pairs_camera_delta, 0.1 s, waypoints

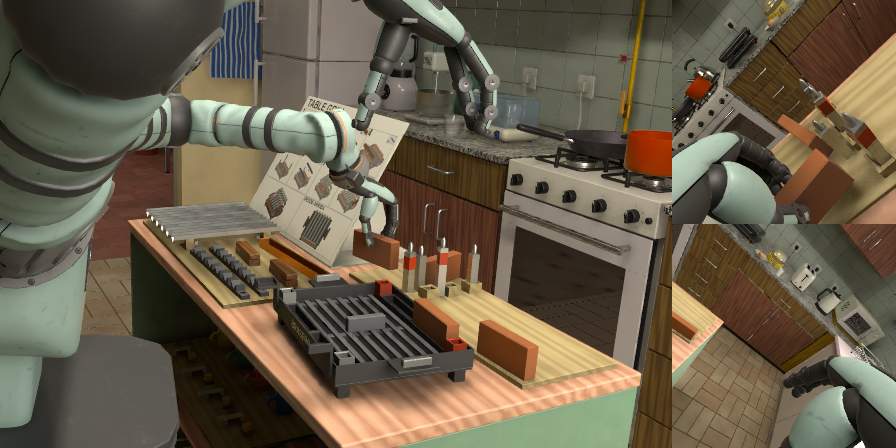R 69 -86 648, -5 96 27, 97 -2 25, 81, tips 13 -10 103, 18 89 104, 3 90 105. L 67 25 1310, -4 96 27, -83 12 -55, 14, tips 13 -27 105, 17 -54 105, 3 -53 106. Base. Camera 1340, 4 -96 -27

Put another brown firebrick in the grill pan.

R: position x=+0 y=+1 z=-1 | L: position x=-18 y=+3 z=-85 rotation rx=+0.0 ry=-0.7 rz=-0.1 grip=-13 thumb thumb_x=+1 thumb_y=-12 thumb_z=-4 index index_x=+0 index_y=+7 index_z=-2 middle middle_x=+0 middle_y=+5 middle_z=-2 | base forward=+0 left=+0 turn_left=+0.0
